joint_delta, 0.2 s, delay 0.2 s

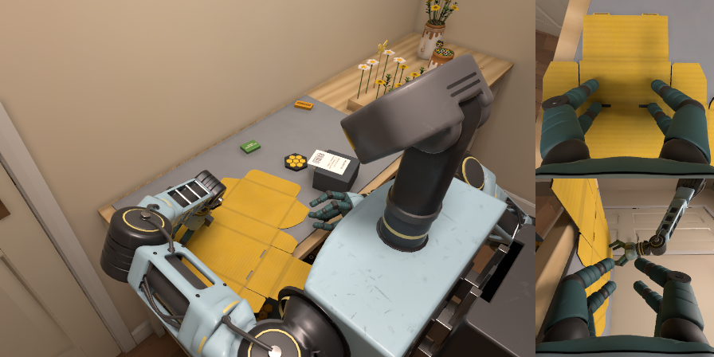R joints -47 31 17 119 -47 58 74, 325 -200 95, 51 86 0, 0 0 100, 25, tips 19 -21 131, 19 20 131, -19 20 131, -19 -21 131. L joints 95 8 -122 78 -106 60 6, 575 47 32, 41 12 -91, 29 -96 0, 68, tips 19 42 131, 19 -42 131, -19 -42 131, -19 42 131. Torso joints 678. Base. Camera -45 361 846, 51 -52 -69, -71 -70 0

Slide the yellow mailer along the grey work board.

R500500500501500500501501t500499500i500500500m500500500r500500500 L498501512514528527527501t500500500i500500500m500500500r500500500 B500500500
